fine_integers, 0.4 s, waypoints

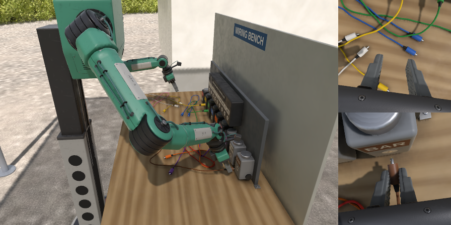R 591 -255 56, 43 0 -90, 1 -100 0, 14. L 430 450 175, 42 0 -91, 0 -100 0, 36. Base. Camera 280 -1105 755, 6 90 -44, 100 -7 -2
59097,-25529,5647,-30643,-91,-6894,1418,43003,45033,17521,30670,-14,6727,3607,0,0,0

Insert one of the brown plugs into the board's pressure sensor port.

60799,-25386,5564,-30647,-97,-6891,43,42984,45059,17526,30661,-11,6721,3607,-4,1,0
